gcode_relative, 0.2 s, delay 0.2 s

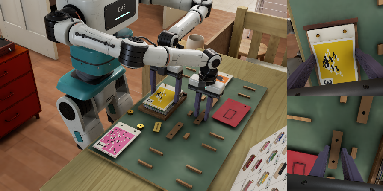R 533 3 32, 0 0 -100, -100 0 0, 31. L 353 15 54, 0 0 -100, 100 -1 0, 102. Base. Camera 863 -970 844, -43 69 -58, 84 54 1

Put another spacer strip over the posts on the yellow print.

T1 G91 G1 X0.0 Y0.0 Z0.0 A0.0 B0.0 C0.0 S16.2
T2 G91 G1 X0.0 Y0.0 Z0.0 A0.0 B0.0 C0.0 S117.3
